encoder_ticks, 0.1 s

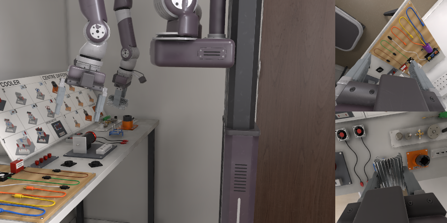R joints 21 46 29 116 1 -29 -19, 362 -304 917, 27 -11 -96, -5 -99 10, 55. L joints 24 23 43 122 -1 -22 94, 311 301 979, 23 10 -97, 86 45 25, 94. Torso joints 864. Base. Camera -41 1166 1159, 12 -97 -19, -99 -12 1
2283,2574,2383,3367,2060,1723,1827,55,2324,2308,2533,3440,2042,1794,3113,94,864,0,0,2048

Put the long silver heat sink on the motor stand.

2224,2571,2386,3368,2056,1721,1780,51,2325,2307,2533,3441,2040,1794,3113,94,864,0,0,2048
